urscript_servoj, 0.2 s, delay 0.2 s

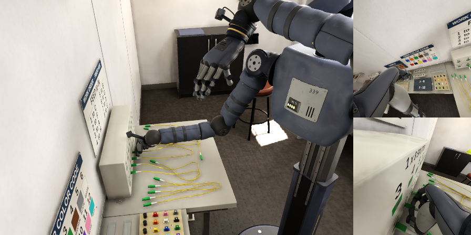R joints 18 16 18 70 -34 -74 108, 509 -579 940, 36 -22 -91, -44 -90 5, 0, tips 18 35 107, 19 55 109, 6 45 63, -10 43 56, -22 42 51. L joints 129 5 -83 93 92 -97 88, 432 -85 1471, 0 0 -100, -100 0 0, 96, tips 15 12 123, 21 -106 124, 4 -106 125, -13 -107 122, -28 -104 102. Torso joints 911. Base. Camera 863 419 1787, -44 -73 -53, -84 54 -5
servoj([0.3129, 0.2722, 0.3081, 1.2148, -0.6016, -1.2999, 1.8825]) # right
rq_move(255) # right
set_thumb([0.018, 0.035, 0.107]) # right
set_index([0.019, 0.055, 0.109]) # right
set_middle([0.006, 0.045, 0.063]) # right
set_ring([-0.010, 0.043, 0.056]) # right
set_little([-0.022, 0.042, 0.051]) # right
servoj([2.2435, 0.0959, -1.4551, 1.6318, 1.6060, -1.6875, 1.5400]) # left
rq_move(0) # left
set_thumb([0.015, 0.012, 0.123]) # left
set_index([0.021, -0.106, 0.124]) # left
set_middle([0.004, -0.106, 0.125]) # left
set_ring([-0.013, -0.107, 0.122]) # left
set_little([-0.028, -0.104, 0.102]) # left
set_torso([0.911])
set_base([0.000, 0.000, 0.0000])

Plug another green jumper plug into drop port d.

servoj([0.3387, 0.2783, 0.3033, 1.1773, -0.6049, -1.2883, 1.8873]) # right
set_thumb([0.020, 0.050, 0.098]) # right
set_index([0.022, 0.040, 0.098]) # right
set_ring([-0.011, 0.043, 0.056]) # right
set_little([-0.021, 0.042, 0.051]) # right
servoj([2.2404, 0.0927, -1.4581, 1.6238, 1.6034, -1.6852, 1.5345]) # left
